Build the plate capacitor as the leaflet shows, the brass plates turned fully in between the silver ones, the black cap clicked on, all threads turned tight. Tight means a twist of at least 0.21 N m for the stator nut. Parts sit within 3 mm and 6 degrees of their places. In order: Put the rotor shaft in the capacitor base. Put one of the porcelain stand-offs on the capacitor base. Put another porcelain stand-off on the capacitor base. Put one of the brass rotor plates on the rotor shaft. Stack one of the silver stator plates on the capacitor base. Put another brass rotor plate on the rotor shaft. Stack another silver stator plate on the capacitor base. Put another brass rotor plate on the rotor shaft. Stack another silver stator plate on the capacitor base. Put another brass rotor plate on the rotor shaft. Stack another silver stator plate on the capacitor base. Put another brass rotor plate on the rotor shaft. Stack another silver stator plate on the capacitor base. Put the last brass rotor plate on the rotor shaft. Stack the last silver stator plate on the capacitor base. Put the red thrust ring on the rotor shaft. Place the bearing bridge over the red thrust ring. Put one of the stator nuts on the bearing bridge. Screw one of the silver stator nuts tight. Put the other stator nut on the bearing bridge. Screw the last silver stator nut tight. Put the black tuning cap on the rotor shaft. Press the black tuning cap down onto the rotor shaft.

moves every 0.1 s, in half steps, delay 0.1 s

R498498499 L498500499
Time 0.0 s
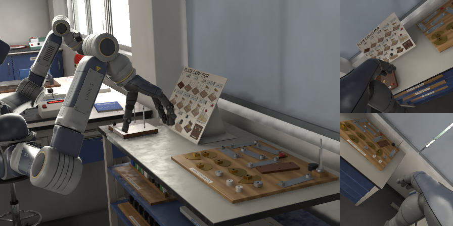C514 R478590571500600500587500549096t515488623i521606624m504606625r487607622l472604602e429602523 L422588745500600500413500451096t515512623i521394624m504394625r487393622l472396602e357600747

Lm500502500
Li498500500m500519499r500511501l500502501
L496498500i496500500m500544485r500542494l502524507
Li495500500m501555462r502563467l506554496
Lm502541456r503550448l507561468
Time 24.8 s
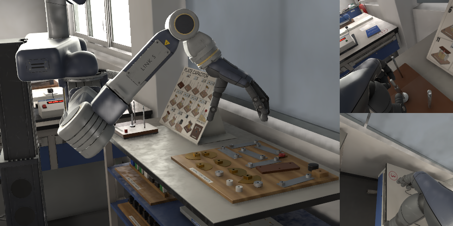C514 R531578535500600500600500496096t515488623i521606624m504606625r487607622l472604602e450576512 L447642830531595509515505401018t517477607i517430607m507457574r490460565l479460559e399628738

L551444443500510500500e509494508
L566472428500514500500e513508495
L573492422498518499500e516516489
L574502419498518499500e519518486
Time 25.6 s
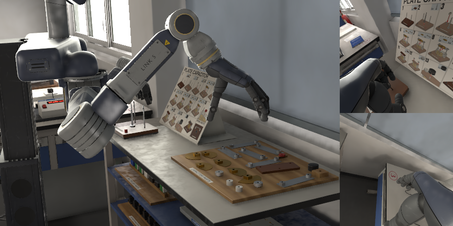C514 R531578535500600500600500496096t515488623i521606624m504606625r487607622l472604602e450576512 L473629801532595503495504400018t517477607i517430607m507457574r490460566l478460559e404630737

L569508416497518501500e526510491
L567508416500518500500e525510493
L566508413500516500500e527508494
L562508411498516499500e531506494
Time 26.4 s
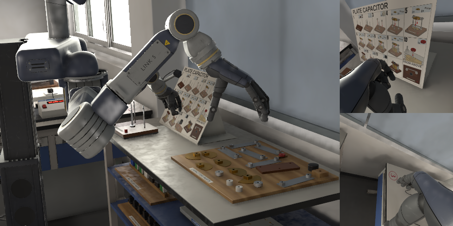C514 R531578535500600500600500496096t515488623i521606624m504606625r487607622l472604602e450576512 L502633762531595493470503405018t517477607i517430607m507457574r490460566l478460559e416634733

L553510407497516501500
L549512406497516501500
L547512402498518499500
L543512401498518499500e539498491
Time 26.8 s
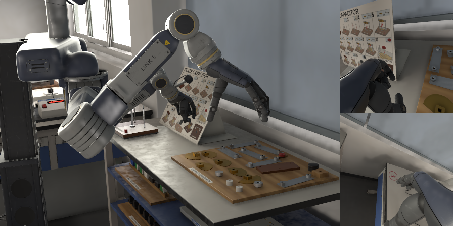C514 R531578535500600500600500496096t515488623i521606624m504606625r487607622l472604602e450576512 L514636741529595489458502409018t517477607i517430607m507457574r490460566l478460559e425634732

L540514402500516500500e540494493
L537516400500516500500e542496490
L531516398498518499500e542498483
L527516396498518499500e541498481
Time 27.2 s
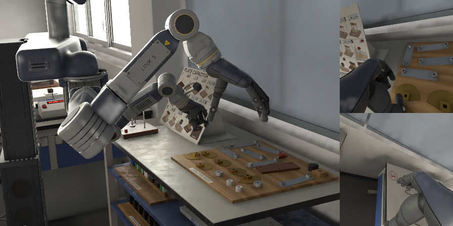C514 R531578535500600500600500496096t515488623i521606624m504606625r487607622l472604602e449576512 L524639719527595485447502415018t517477607i517430607m507457574r490460566l478460559e434634729

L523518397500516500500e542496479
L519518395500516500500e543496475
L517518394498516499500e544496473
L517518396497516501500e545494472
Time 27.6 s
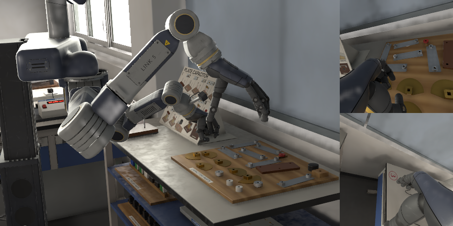C514 R531578535500600500600500496096t515488623i521606624m504606625r487607622l472604602e449576512 L529643695525595482436502423018t517477607i517430607m507457574r490460566l478460559e443633725

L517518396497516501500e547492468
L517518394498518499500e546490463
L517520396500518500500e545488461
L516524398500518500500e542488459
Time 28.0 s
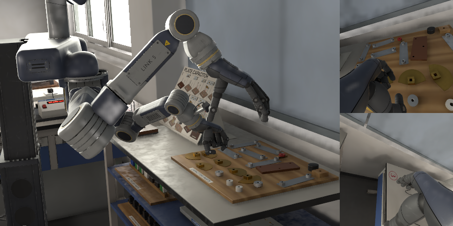C514 R531578535500600500600500496096t515488623i521606624m504606625r487607622l472604602e449576512 L533647672522595478427501431018t517477607i517430607m507457574r490460566l478460559e453631717

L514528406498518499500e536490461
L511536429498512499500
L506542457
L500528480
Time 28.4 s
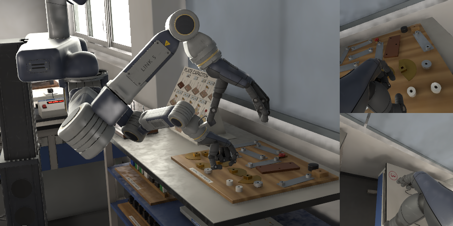C514 R531578534500600500600500496096t515488623i521606624m504606625r487607622l472604602e449576512 L536654651518595476420500440018t517477607i517430607m507457574r490460566l478460559e461629709

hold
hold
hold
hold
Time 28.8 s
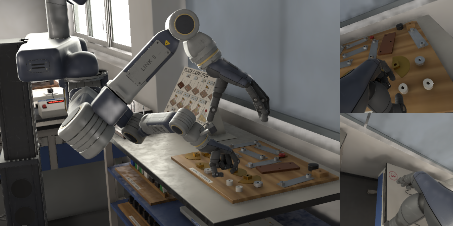C514 R531578535500600500600500496096t515488623i521606624m504606625r487607622l472604602e449576512 L537658648519595475420500440018t517477607i517430607m507457574r490460566l478460559e461630707

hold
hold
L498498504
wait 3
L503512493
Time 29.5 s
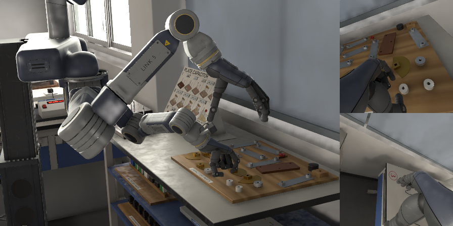C514 R531578535500600500600500496096t515488623i521606624m504606625r487607622l472604602e449576512 L537658649519595475420500440018t517477607i517430607m507457574r490460566l478460559e461630707

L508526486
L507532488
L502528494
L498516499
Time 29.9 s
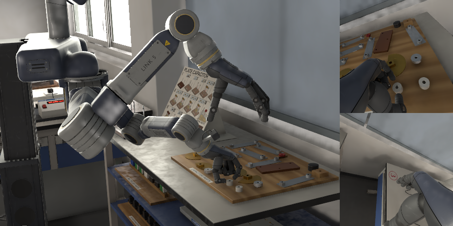C514 R531578534500600500600500496096t515488623i521606624m504606625r487607622l472604602e449576512 L539663646518595475420500440018t517477607i517430607m507457574r490460566l478460559e461631705

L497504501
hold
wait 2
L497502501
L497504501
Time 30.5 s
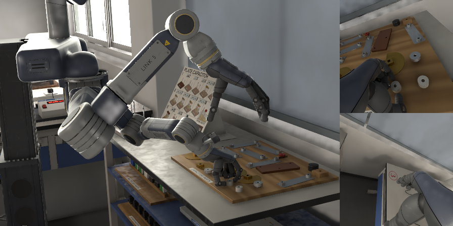C514 R531578535500600500600500496096t515488623i521606624m504606625r487607622l472604602e449576512 L539665646519595475420500440018t517477607i517430607m507457574r490460566l478460559e460631705

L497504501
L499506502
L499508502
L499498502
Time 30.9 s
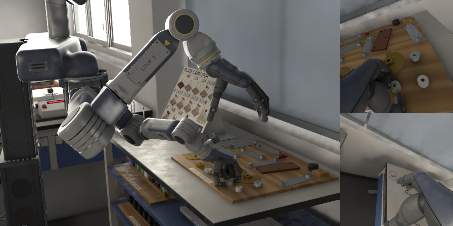C514 R531578535500600500600500496096t515488623i521606624m504606625r487607622l472604602e449576512 L539665646519595475420500441018t517477606i517430607m507457574r490460566l478460559e460631705

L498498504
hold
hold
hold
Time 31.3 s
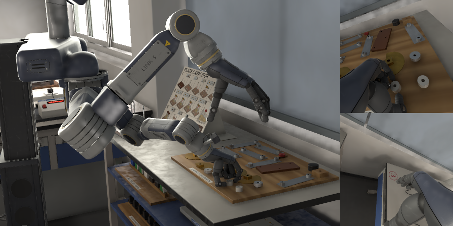C514 R531578535500600500600500496096t515488623i521606624m504606625r487607622l472604602e450576512 L539665646518595475420500441019t517477607i517430607m507457574r490460566l478460559e460631705

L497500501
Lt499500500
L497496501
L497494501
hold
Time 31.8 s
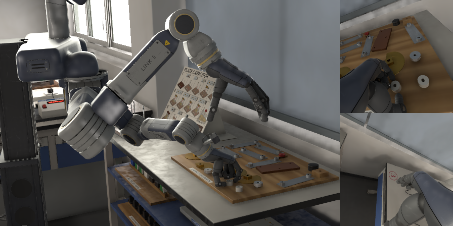C514 R531578535500600500600500496096t515488623i521606624m504606625r487607622l472604602e449576512 L539665646518595475420500440018t517477606i517430607m507457574r490460566l478460559e460631705

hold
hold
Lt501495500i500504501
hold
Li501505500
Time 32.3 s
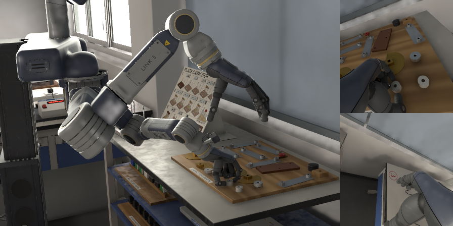C514 R531578535500600500600500496096t515488623i521606624m504606625r487607622l472604602e449576512 L539665646519595475420500440015t517474607i517431608m507457574r490460566l478460559e460631705

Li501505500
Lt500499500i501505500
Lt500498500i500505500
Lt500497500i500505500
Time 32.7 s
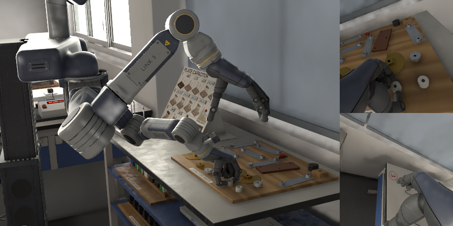C514 R531578535500600500600500496096t515488623i521606624m504606625r487607622l472604602e449576512 L539665646519595475420500440009t517471607i518437608m507457574r490460566l478460559e460631705

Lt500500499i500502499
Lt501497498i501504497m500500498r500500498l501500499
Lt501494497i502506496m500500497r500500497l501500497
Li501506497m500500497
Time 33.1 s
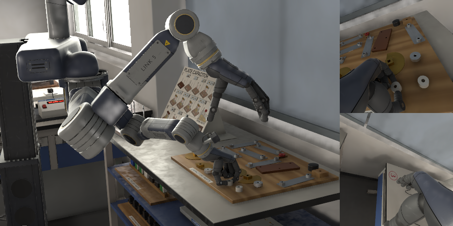C514 R531578535500600500600500496096t515488623i521606624m504606625r487607622l472604602e449576512 L539665646519595475420500440008t518470606i518439608m507457573r490460565l479460559e460631705

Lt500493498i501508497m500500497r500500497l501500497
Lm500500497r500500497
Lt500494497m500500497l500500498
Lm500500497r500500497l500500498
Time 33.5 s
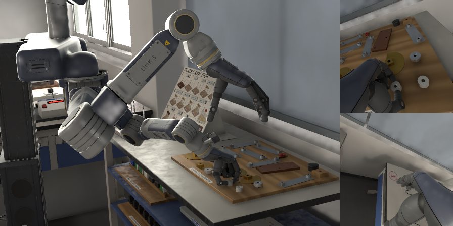C514 R531578535500600500600500496096t515488623i521606624m504606625r487607622l472604602e449576512 L539665646519595475420500440007t518470607i518438608m507457569r490460561l479460555e460631705

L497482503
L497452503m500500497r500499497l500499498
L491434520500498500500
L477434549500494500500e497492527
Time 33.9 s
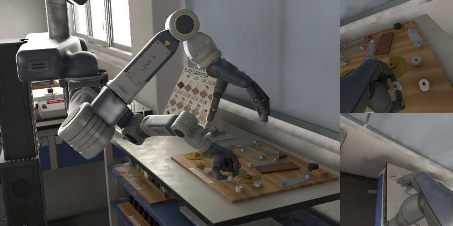C514 R531578535500600500600500496096t515488623i521606624m504606625r487607622l472604602e449576512 L538658647519595475420500440007t518469607i518438608m507456565r490460558l479460553e461630705

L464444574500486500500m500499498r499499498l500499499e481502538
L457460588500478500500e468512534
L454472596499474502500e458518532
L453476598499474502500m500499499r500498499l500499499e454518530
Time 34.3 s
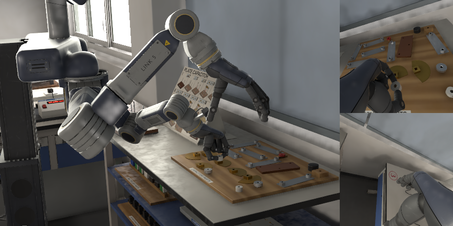C514 R531578535500600500600500496096t515488623i521606624m504606625r487607622l472604602e449576512 L531647663522595478428500431007t518469607i518438608m507456563r490459556l478459552e457631712

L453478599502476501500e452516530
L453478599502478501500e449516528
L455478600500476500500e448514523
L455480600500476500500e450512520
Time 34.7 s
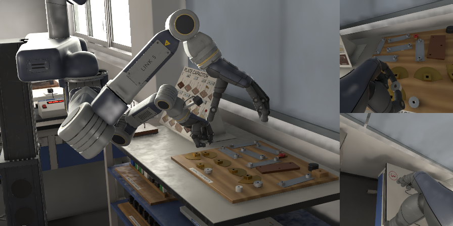C514 R531578534500600500600500496096t515488623i521606624m504606625r487607622l472604602e449576512 L522642685525595482441500419008t518469607i518438608m507455562r490457556l478458551e446635719

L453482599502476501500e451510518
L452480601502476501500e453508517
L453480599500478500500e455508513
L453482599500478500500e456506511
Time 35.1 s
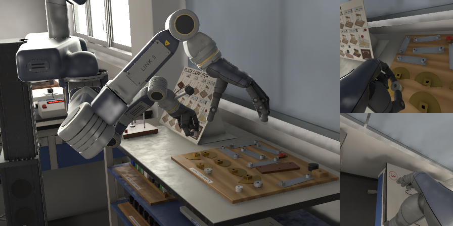C514 R531578535500600500600500496096t515488623i521606624m504606625r487607622l472604602e449576512 L512638707528595486456500410008t518469607i518438608m507455562r490457556l478458551e435638723

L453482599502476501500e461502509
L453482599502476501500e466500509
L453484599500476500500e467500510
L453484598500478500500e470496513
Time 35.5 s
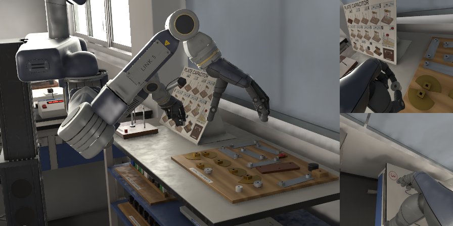C514 R531578535500600500600500496096t515488623i521606624m504606625r487607622l472604602e450576512 L502634729530595492473500404008t518469607i518438608m507455562r490457556l478458551e426639725

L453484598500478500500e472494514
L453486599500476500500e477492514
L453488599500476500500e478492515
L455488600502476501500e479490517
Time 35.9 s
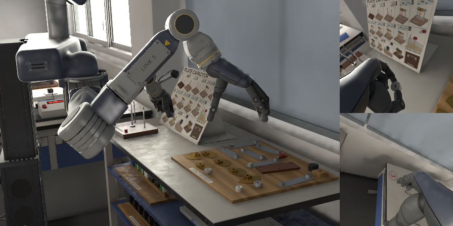C514 R531578535500600500600500496096t515488623i521606624m504606625r487607622l472604602e450576512 L493631751531595497490500401008t518469607i518438608m507455562r490457556l478458551e419638727

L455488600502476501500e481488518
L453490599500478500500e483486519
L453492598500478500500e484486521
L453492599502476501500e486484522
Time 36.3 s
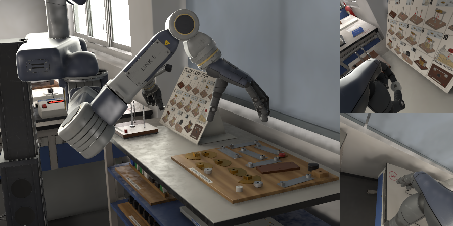C514 R531578535500600500600500496096t515488623i521606624m504606625r487607622l472604602e450576512 L483629773531595502507500400008t518469607i518438608m507455562r490457556l478458551e415635731

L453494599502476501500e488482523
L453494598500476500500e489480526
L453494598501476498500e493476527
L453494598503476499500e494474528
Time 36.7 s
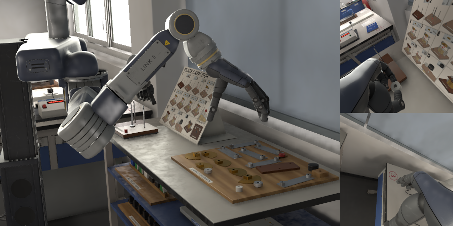C514 R531578535500600500600500496096t515488623i521606624m504606625r487607622l472604602e450576512 L473628795530595507525499403008t518469607i518438608m507455562r490457556l478458551e412631737

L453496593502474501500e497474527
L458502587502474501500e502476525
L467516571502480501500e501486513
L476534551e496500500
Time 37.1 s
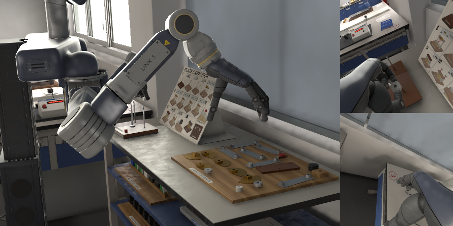C514 R531578535500600500600500496096t515488623i521606624m504606625r487607622l472604602e450576512 L464628815528595513542500409008t518469607i518438608m507455562r490457556l478458551e411625743

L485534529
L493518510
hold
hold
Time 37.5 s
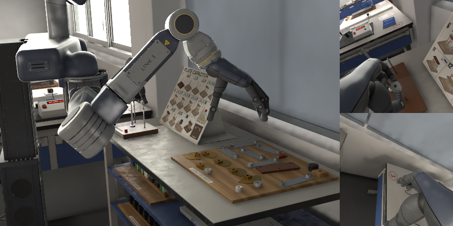C514 R531578535500600500600500496096t515488623i521606624m504606625r487607622l472604602e450576512 L462633821527595514544500410008t518469607i518438608m507455562r490457556l478458551e411626743

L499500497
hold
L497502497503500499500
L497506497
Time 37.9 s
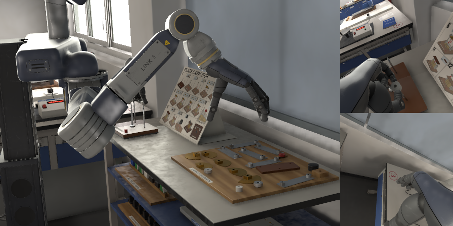C514 R531578535500600500600500496096t515488623i521606624m504606625r487607622l472604602e450576512 L462633821527595514544501410008t518469607i518438608m507455562r490457556l478458551e411626743

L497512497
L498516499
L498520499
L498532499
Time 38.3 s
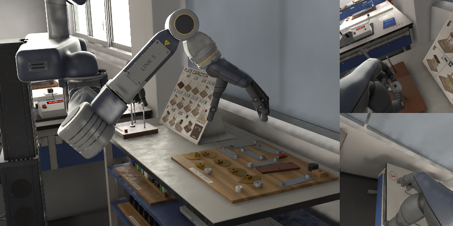C514 R531578535500600500600500496096t515488623i521606624m504606625r487607622l472604602e450576512 L462636820528595515544501410008t518469606i518438609m507455562r490457556l478458551e410627741

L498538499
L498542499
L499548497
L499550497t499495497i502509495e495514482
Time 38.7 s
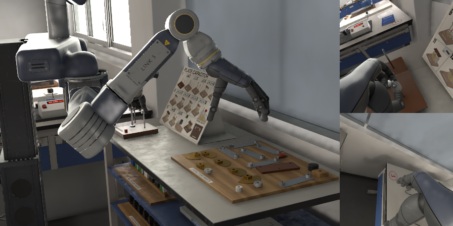C514 R531578535500600500600500496096t515488623i521606624m504606625r487607622l472604602e450576512 L462645820528595515544501410008t518469606i518438609m507455562r490457556l478458551e410631737

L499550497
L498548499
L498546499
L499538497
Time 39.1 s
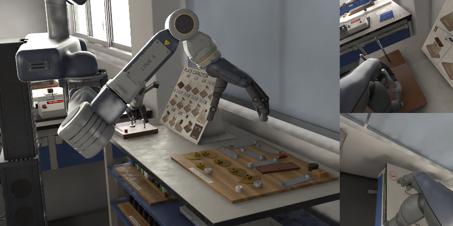C514 R531578535500600500600500496096t515488623i521606624m504606625r487607622l472604602e450576512 L462656820528595515544501410008t517469606i518438608m507455562r490457556l478458551e409634733

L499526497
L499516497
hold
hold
